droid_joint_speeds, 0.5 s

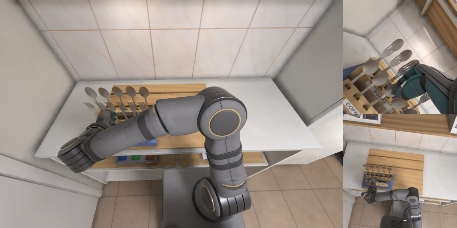R joints -13 27 79 108 92 -90 -70, 303 367 168, 41 -5 -91, 91 5 40, 0, tips 13 30 104, 14 45 106, 5 37 59. Torso joints 452. Base. Head -2 53. Camera 13 157 596, 60 -2 -80, -3 -100 0

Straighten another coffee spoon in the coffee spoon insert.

[-0.22, 0.05, -0.15, -0.02, -0.11, -0.15, 0.02, 1.00, 0.000, 0.000, 0.000, 0.000, 0.000, 0.000, 0.000, 0.000, 0.000, 0.000, 0.000, 0.000, 0.000, 0.00, 0.00]
